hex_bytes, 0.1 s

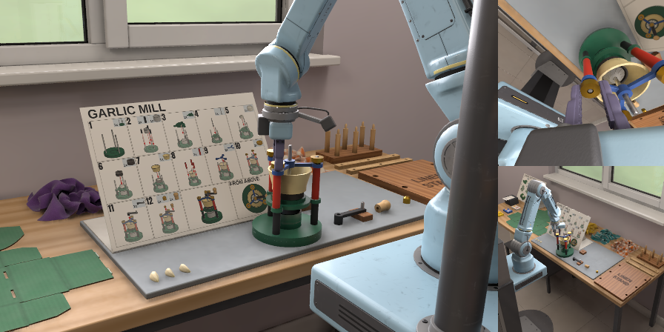R 62 305 1037, -1 100 0, -4 0 100, 25. Base. Camera 1252, 0 29 96, 100 -1 0

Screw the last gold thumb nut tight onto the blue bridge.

81D8008007FD814ACCB72800800800
